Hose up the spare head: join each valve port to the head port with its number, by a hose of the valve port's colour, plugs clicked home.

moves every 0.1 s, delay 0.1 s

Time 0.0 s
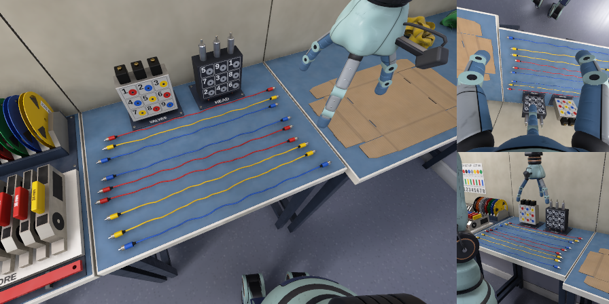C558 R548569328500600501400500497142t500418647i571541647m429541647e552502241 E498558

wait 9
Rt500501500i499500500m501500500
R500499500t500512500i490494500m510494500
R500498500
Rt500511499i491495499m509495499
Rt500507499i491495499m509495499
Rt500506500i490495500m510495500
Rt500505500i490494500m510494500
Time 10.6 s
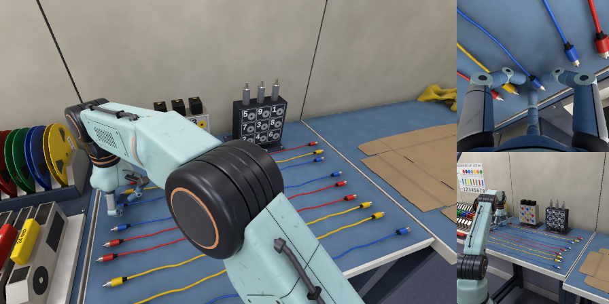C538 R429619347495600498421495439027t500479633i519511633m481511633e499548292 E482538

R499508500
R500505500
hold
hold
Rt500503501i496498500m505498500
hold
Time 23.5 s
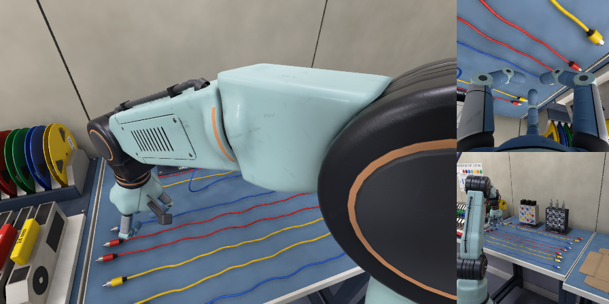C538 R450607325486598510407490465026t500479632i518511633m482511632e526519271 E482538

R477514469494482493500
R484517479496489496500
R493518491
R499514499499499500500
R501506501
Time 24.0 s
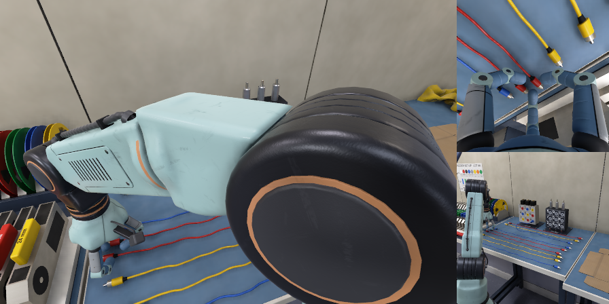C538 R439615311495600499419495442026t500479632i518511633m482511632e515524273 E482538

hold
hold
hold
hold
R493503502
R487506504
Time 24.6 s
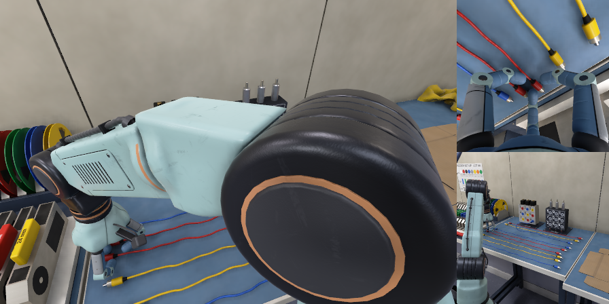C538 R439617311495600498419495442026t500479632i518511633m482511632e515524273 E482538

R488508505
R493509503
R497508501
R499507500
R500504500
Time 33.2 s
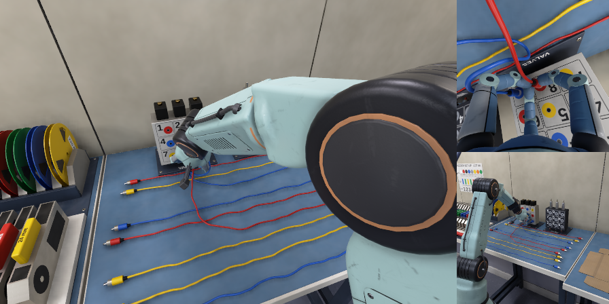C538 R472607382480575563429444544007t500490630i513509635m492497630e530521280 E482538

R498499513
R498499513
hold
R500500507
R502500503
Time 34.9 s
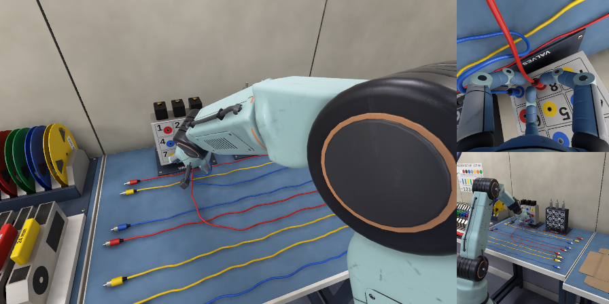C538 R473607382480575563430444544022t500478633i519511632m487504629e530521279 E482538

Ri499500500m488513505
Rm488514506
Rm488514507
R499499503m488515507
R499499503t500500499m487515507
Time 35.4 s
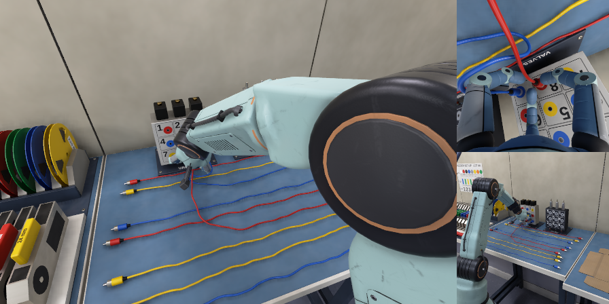C538 R473607381480574564430444544024t500478633i518511632m485507630e530521279 E482538

R499498502m487516507
R499496500498499500500t500501499m486516506
R502491493496499499500m487516507
R503486485494497497500
R495488478491490494500
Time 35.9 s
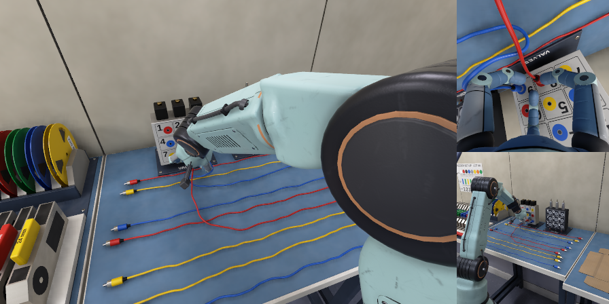C538 R474604377480577560429447545034t500479632i518511632m474520637e532519275 E482538

R486493474490482491500t500499501m501499500
R480498477491476489500m508490496
R476503482492474489500m509488495
R475505485492474490500m507491496
R474505486492474490500
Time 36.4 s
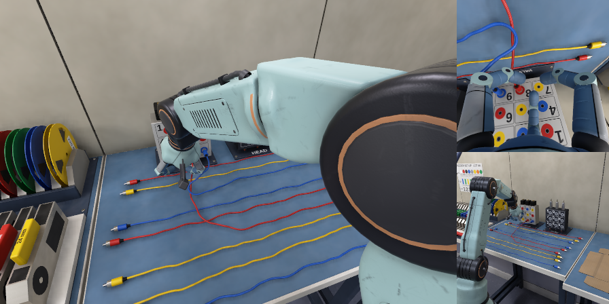C538 R464603366476588540408466521030t500478633i518511632m479513634e531519275 E482538

R474505488493474490500
R474505491493474490500
R473505493493474490500
R471506494493474491500
R471506495493475491500
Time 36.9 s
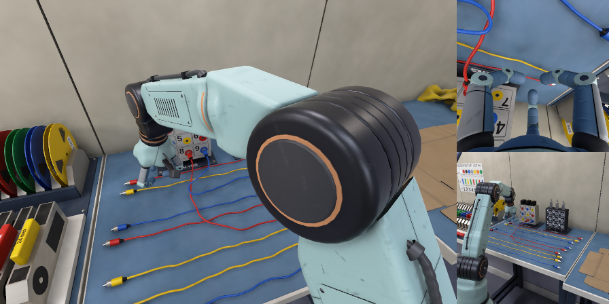C538 R450606360481597516404485477027t500478633i518511632m481511633e520528285 E482538

R471507497493475490500
R472512498493476491500
R475517498494479492500
R486519498497487495500
R496518499
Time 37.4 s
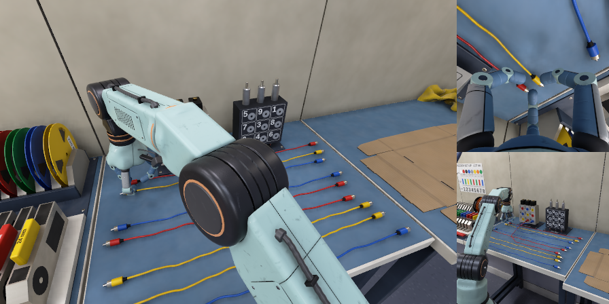C538 R436614357495600498421495438027t500478633i518511632m481511633e500551297 E482538

R501510500
hold
R499500501
hold
hold
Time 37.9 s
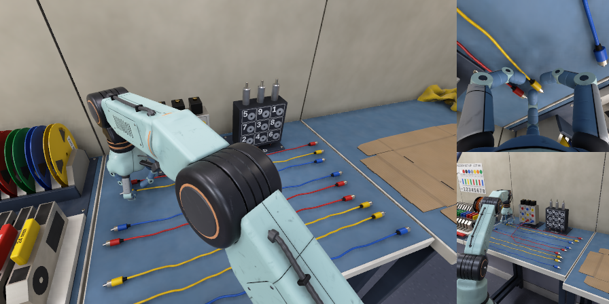C538 R435617358495600499421495438027t500478633i518511632m481511633e500552297 E482538

R493502503500501500500
R487505506
R488509505500501500500
R493509503500501500500
R497508501
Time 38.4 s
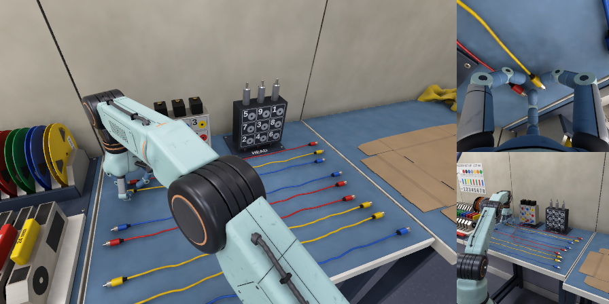C538 R431619360495600498420495440027t500478633i518511632m481511633e496558299 E482538

R499508500
hold
hold
hold
Rt500502501i496498501m504497500
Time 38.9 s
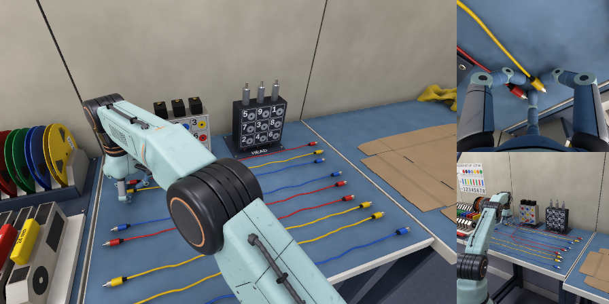C538 R431621360495600499420495440027t500479632i518511632m481511633e495560299 E482538

hold
Rt500503501i496498500m505498500
Rt500504501i495497500m505498500
Rt500504500i495497500m505498500
R499503499t500501500i500500499m500500499
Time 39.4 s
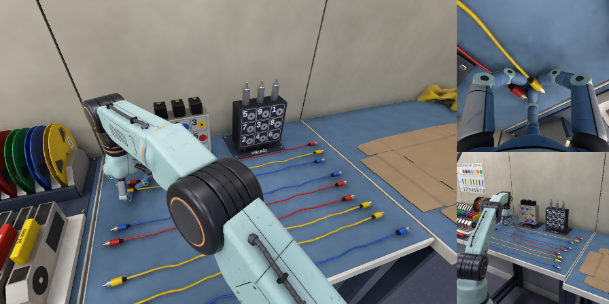C538 R431621360495600499420495440018t500482633i514508634m486508634e495560299 E482538

Rt500507495i488493492m512494492
Rt500516489i478487481m522488481
Rt500522483i471483470m529484470
Rt500519486i471484471m526488474
Rt500517488i472483472m524492478
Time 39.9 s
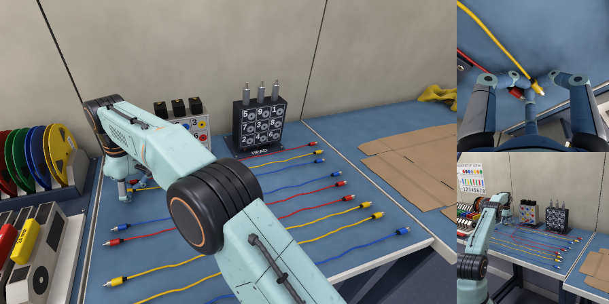C538 R431622360495600498420495440007t500489628i509511631m491497627e495560299 E482538

Ri475480474m524494480
Rt500513492i479481479m522496484
Rt500510494i484482483m518499488
Ri484482483m518499488
hold
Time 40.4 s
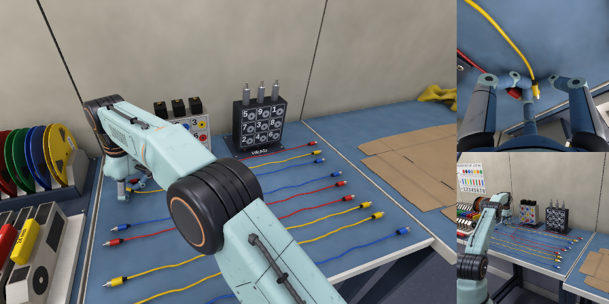C538 R431622360495600499420495440008t500489629i506513631m490496628e495560299 E482538

R500493500t500507496i488484488m515501492
R501481500500501500500t500505497i491486490m512503494
R506475499501508502500t500503498i493487492m510504496
R514476498502518505500t500503498i494488493m508505497
R520480497503525507500t500502499i494490494m507505498
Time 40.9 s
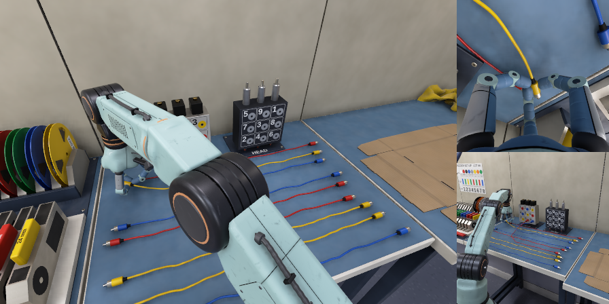C538 R433613359491600501413493451009t500488630i509511633m490497629e500552297 E482538

R523485496504527507500
R522489496504527507500t500502499i492492493m506504498
R521490497503527507500i491492493
R520492499503527507500
R520494501503527507500
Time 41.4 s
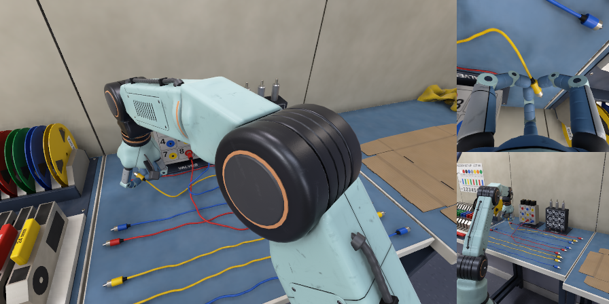C538 R444607358482597514402482495009t500488630i510511633m490498629e513534288 E482538

R519495501503527507500
R519497503504528506500i491493493
R518499505504528506500m506503499
R517500506503527507500
R517501508503527507500i491493493m505503499
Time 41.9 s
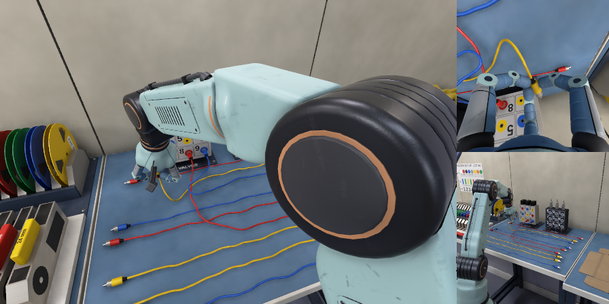C538 R454605360480593530415468542009t500488630i510512633m490498630e523524280 E482538

R516503510504527507500
R512507514503524506500t500501499i491494493
R507512519502519504500
R501514520502512502500
R497511516501505501500
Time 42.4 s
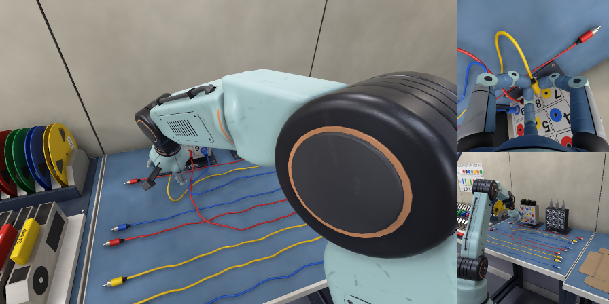C538 R460609369486589543445457572010t500488630i509512633m489498630e524524281 E482538

R497508510
R499504505
R500502502
hold
hold
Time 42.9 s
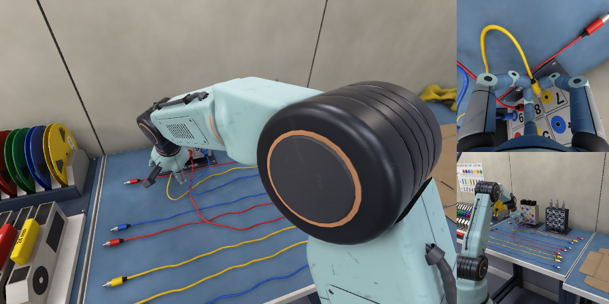C538 R460612373486589543446457572010t500488630i509512633m489498630e522526283 E482538

hold
hold
R496500504504503503500t500501500m505502499
R492501508507505505500
R493502508505504504500
R496501507503502503500t500502499
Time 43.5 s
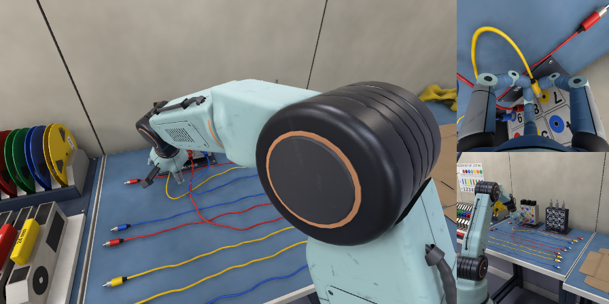C538 R458612374485586548451451572010t500487630i509512633m489497630e522527283 E482538

R498500506
R499500505
R500498504502498499500m504503499
R501496502504496498500
R503495501505495497500
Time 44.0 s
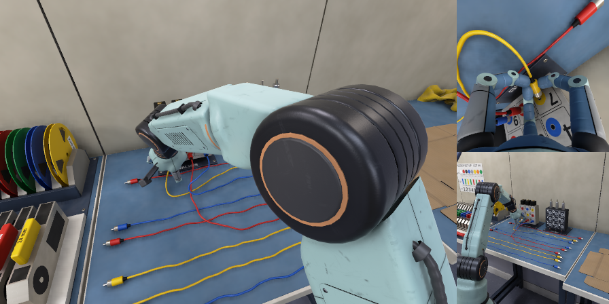C538 R457612377484584551452448571010t500487631i509511633m490496630e521527284 E482538

R504494501506494497500
R504494501506493497500
R504494501507492496500
R503494502507492495500
R503494502508491495500
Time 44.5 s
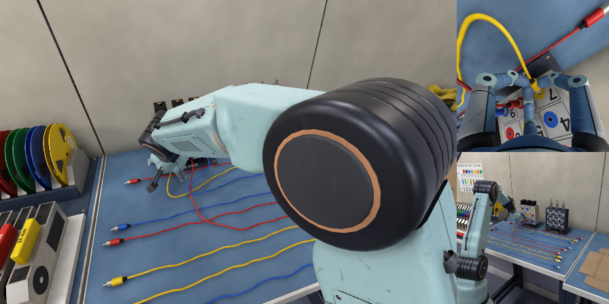C538 R458610377482579558441444558010t500486631i510510633m489497630e523525282 E482538

R503494502508491496500
R504494503508492496500
R502496503505495497500i491495494m503502499
R501498502502498499500
hold
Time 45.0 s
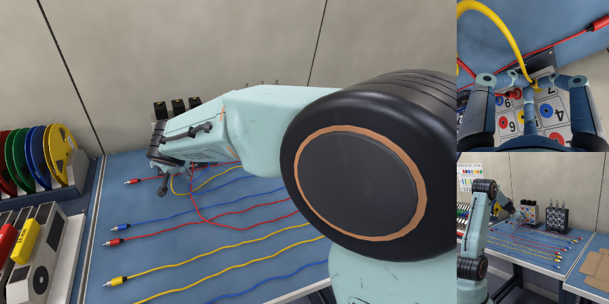C538 R460608377479573565429443542010t500486631i509511632m490497630e525523279 E482538

hold
R501500503t500506497i489494492m506500496
R502500504t501512491i481489483m515496488
R503500504t501519485i473484472m523492478
R504500504i473483470
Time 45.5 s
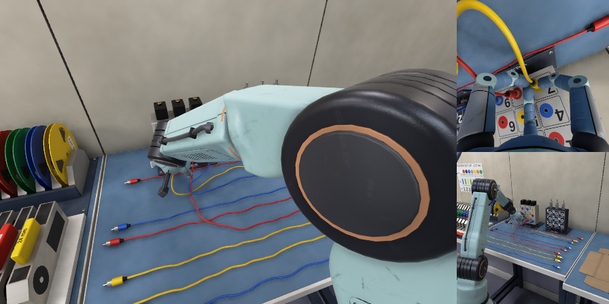C538 R460608377479573565429443541009t500487630i509512632m491496629e526523279 E482538

Rt501517488i473481470m524495478
Rt501516489
Rt501516489
R504500505t501515489
hold
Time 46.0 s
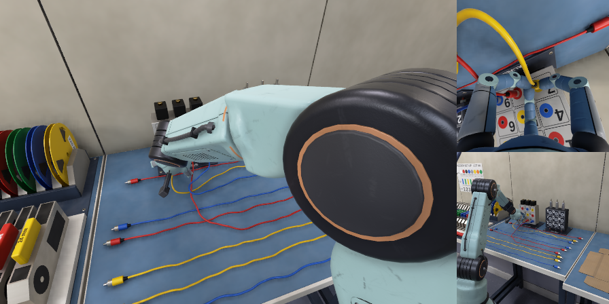C538 R460608377478573565429443540007t500490629i508514632m492497628e526522279 E482538

hold
R505501505501499500500
R505501505502497501500
R504501508t500517488i474476470m525493477
R503501511500500500500
R501500513
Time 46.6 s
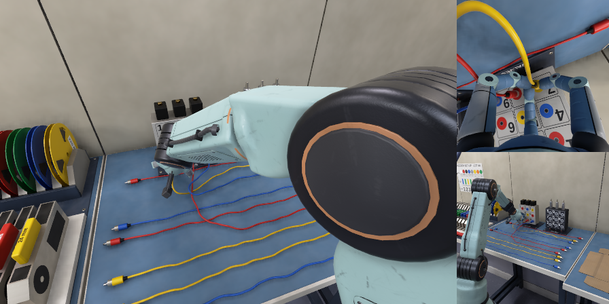C538 R460608378475571566428441536007t500490629i509513632m492497629e527522280 E482538

R501501514
R501502515
R502502512
Rt500518486i472478469m524494475
R502502511
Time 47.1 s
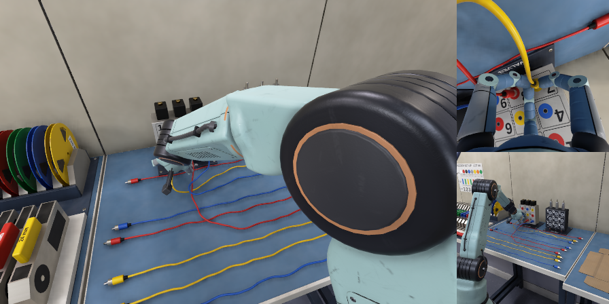C538 R459608380475571566428441536007t500489630i510511632m493496629e526523281 E482538

R503502506
R505502502
R506502500
R506502500
R505502500
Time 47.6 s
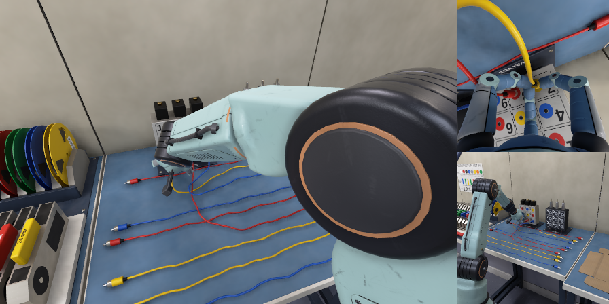C538 R460608378475571566428441536007t500490630i510513633m493498630e527522279 E482538

hold
Rt500518486i472476468m525492475
hold
R505501500i472477470
Rt500513491i477480477m519495483
Rt500502498i490488491m506502495
Rt500495502i501494499m495508502
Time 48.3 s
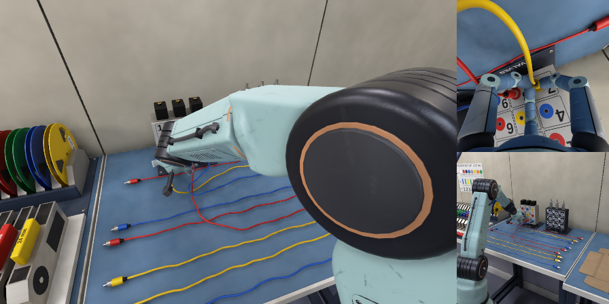C538 R460608378475571566427441536006t500491630i510514633m493498630e527522279 E482538

Rt500494502i503495499m494509502
Rt500494502i503494499
R501501501t500495501i502493498m495507502
Ri500493498m495507503
Rt500499500i499492498m495508504
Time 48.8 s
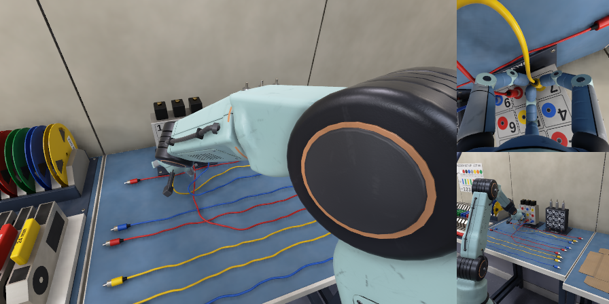C538 R461608378476571566428441537015t500484633i515512634m489502630e527522279 E482538

R500501501t500501499i498493497m494509504
Rt500502500i498492497m494510505
R499501501i496494497m494511505
Rt500501500m494512505
Ri495496497m494512505
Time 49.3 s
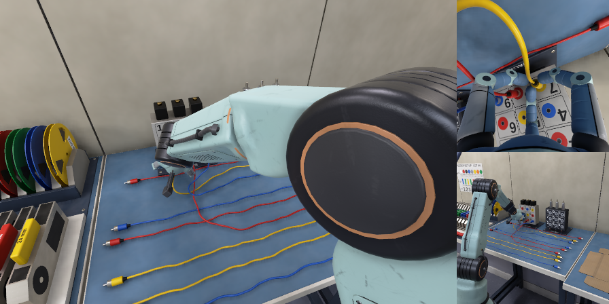C538 R461608378476571566428441537015t500484633i517507633m488503631e526522279 E482538

R498500502i495496496m494513505
Ri494496496m494514505
Rm494514506
R498500502i494497496m494515506
Ri494497496m494516506
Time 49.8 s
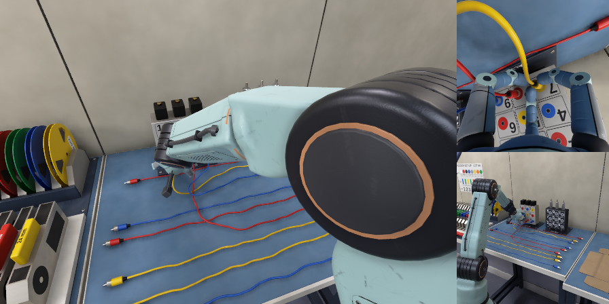C538 R460608378476571566428441537015t500485633i515507633m487504631e526522279 E482538

R497500502i494497496
Ri494497496m494517505
R497500501498502501500i494497496
R498500500497505504500m495518505
R499500499496508506500i494496496m496518505
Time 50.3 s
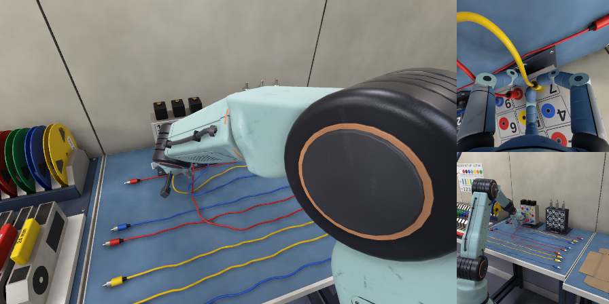C538 R460608377477572566431440541015t500485633i513508632m485505633e526522279 E482538

R500500497495510508500m498518504
R501500496495512509500m500515502
R502500496495513510500i496497497m502511501
R502501496495512509500m504507499
R502501495495511508500m503496498
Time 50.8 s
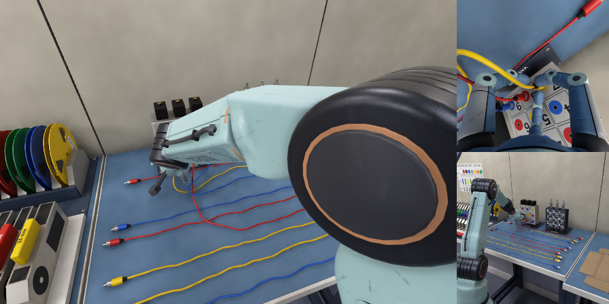C538 R461608375479573565452434558021t500485633i511505631m484522637e527522278 E482538

R501500496497506505500i498500499m502487497
Ri499501500m501486497
R501500500i500502500m502489497
Ri501502501
Ri501502501m502497499
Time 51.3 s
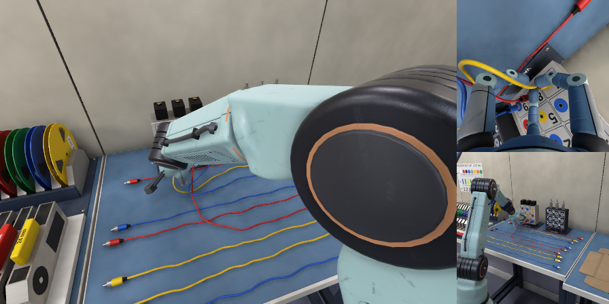C538 R461608374479574564461434564014t500484633i510506631m486509633e527521277 E482538

Ri501502501m500499500
Rt500505500i501501501m504497500
hold
Rt500505500i501500501m505498500
Rt500505500m505498500
Rt500505500m505498500
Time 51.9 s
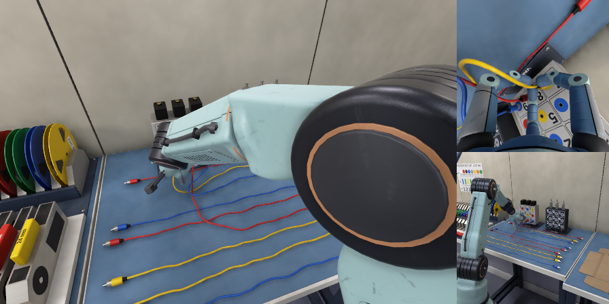C538 R461608374479574564461434564008t500490633i512507632m490505633e527521277 E482538

Rt500505500m505498500
Rt500501498i497498498m503498497
Rt500503497i493497496m506497495
Rt500506496i490495495m509495493
Rt500514490i481490485m519490483
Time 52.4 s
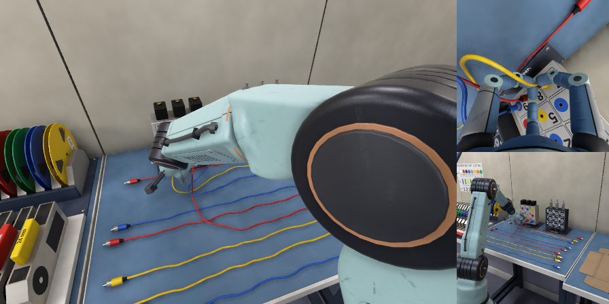C538 R461608374479574564461434564003t500493632i512506632m493504633e527521277 E482538

R499500501t500520483i474485473m526486471
R498500505t500520481i473485472m527485469
R498500507
R497500509i475487474
R496500511m527486472
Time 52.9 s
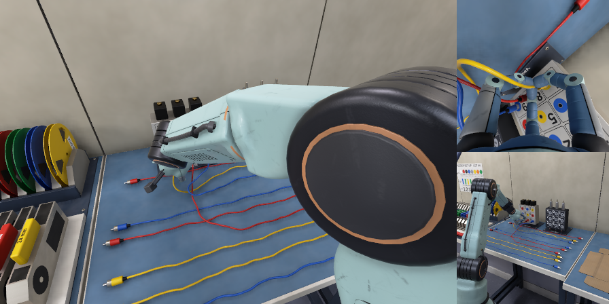C538 R461608375480574564461434564000t500495631i509503630m493501630e526522279 E482538

R495501513t500520483
R495501514
hold
R497502508i476491476
R499502502
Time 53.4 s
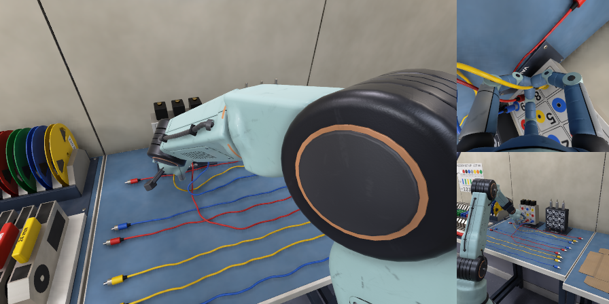C538 R460608377480574564461434564000t500493630i508499629m493498630e525522280 E482538

R500501497
R501501496i476492475
R501500497m528488472
Rt500520482m528487471
Ri475490474
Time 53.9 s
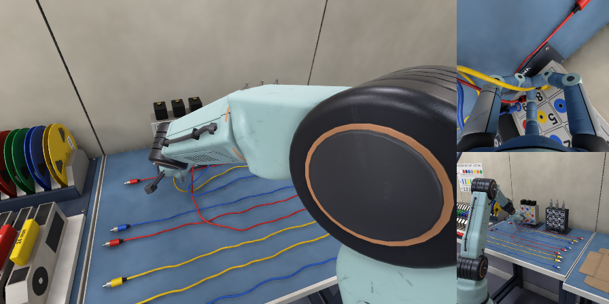C538 R461609374479574564461434564000t500497631i508500630m493501631e527522277 E482538

Rm529486470
Ri475490473
Rt500517484i477490477m526488474
R500499498t500504493i489497489m513495488
Rt500488501i504506499m496505499
Rt500483501i510509501m489509501
